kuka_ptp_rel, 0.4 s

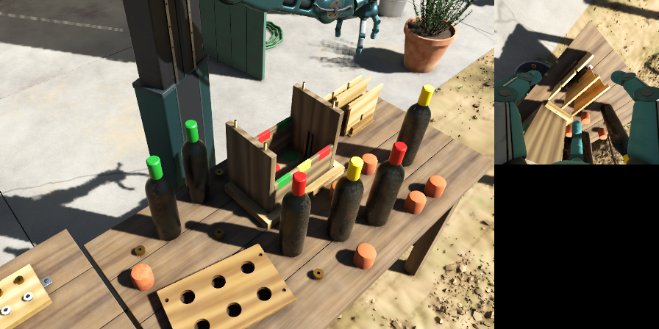R joints -61 59 42 41 -114 80, 286 510 290, -1 0 -100, 100 -10 -1, 121, tips 0 -70 153, 59 34 153, -59 34 153. Torso joints 730. Base. Camera 603 -833 1037, -34 61 -72, 87 49 0

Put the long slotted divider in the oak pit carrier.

PTP_REL {A1 0.92, A2 -8.39, A3 9.18, A4 0.17, A5 2.36, A6 3.52}
GRIP(93.7)
SET_thumb({thumb_x 0.0, thumb_y 9.1, thumb_z 0.1})
SET_index({index_x -11.0, index_y -5.8, index_z -0.1})
SET_middle({middle_x 11.0, middle_y -5.8, middle_z -0.1})
